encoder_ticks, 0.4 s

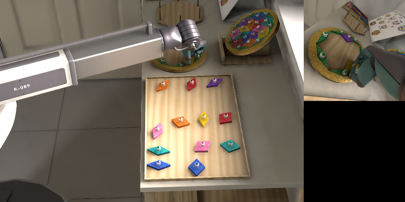R joints -35 89 258 32 -68 -60, 642 536 15, 0 0 -100, 3 100 0, 0, tips 17 36 104, 19 59 104, 7 34 77, -8 29 70, -17 31 62. Torso joints 511. Camera 874 -870 1154, -19 70 -68, 97 22 -4
1650,3058,258,2408,1276,1363,0,17,36,104,19,59,104,7,34,77,-8,29,70,-17,31,62,511

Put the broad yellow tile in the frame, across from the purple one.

1652,3059,258,2408,1274,1362,1,18,36,104,19,58,104,7,33,77,-8,29,69,-16,31,63,511
